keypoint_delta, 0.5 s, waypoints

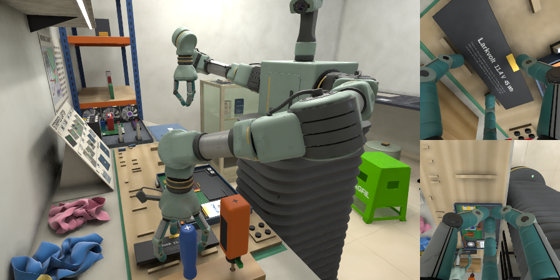R -97 190 999, 0 100 0, 99 0 -11, 5, tips 0 -10 147, 9 5 147, -10 6 147. L -76 428 471, -5 100 -3, -38 1 93, 85, tips 0 50 147, 44 -25 147, -44 -25 147. Base. Camera 467, 0 33 94, 100 0 0

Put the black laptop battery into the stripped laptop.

R500500500496500501504500500t500500500i500500500m500500500 L500502500508499480492500519t500499499i490506500m515509500 B500500500
